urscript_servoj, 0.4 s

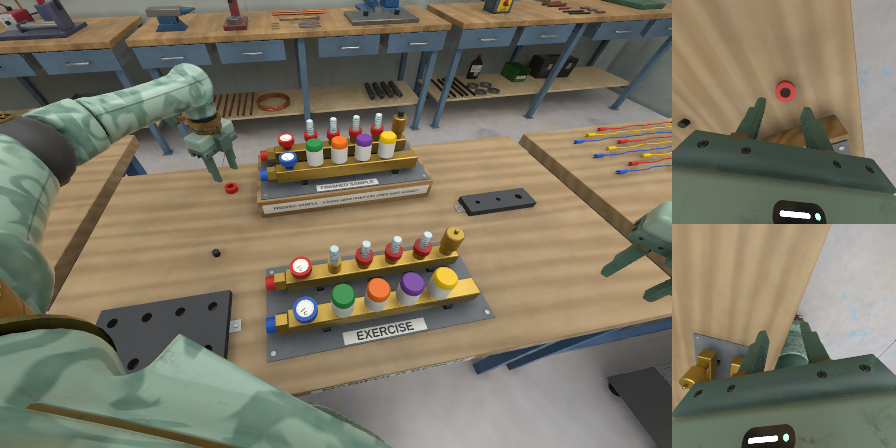R joints 99 57 -93 99 -123 108 33, 488 -314 1023, 0 0 -100, -42 -91 0, 45. L joints 81 62 -79 65 117 -103 -58, 514 521 952, -1 0 -100, 100 -4 -1, 50. Torso joints 349. Base. Head 24 50. Camera 133 31 1381, 59 26 -77, 40 -92 0
servoj([1.7333, 0.9932, -1.6292, 1.7347, -2.1442, 1.8787, 0.5729]) # right
rq_move(151) # right
servoj([1.4222, 1.0843, -1.3835, 1.1366, 2.0378, -1.7931, -1.0050]) # left
rq_move(140) # left
set_torso([0.349])
set_base([0.000, 0.000, 0.0000])
set_head([0.4131, 0.8714])

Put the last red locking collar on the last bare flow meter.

servoj([1.3639, 1.0624, -1.3772, 1.0947, 1.9901, -1.7062, -1.0558]) # left
set_base([0.000, 0.000, -0.0002])
